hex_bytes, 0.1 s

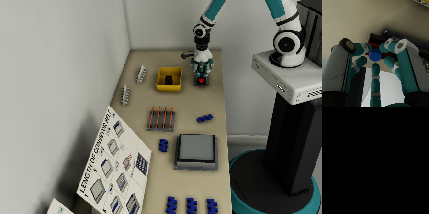R 155 966 1485, 0 100 1, 68 0 74, 36, tips 0 -25 147, 24 -8 146, 15 21 147, -15 21 147, -24 -8 147. Base. Camera 1056, -4 62 78, 100 6 0

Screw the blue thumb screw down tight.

7FD7FB8017FF807577C68800800800800800800800800800800800800800800800800800800
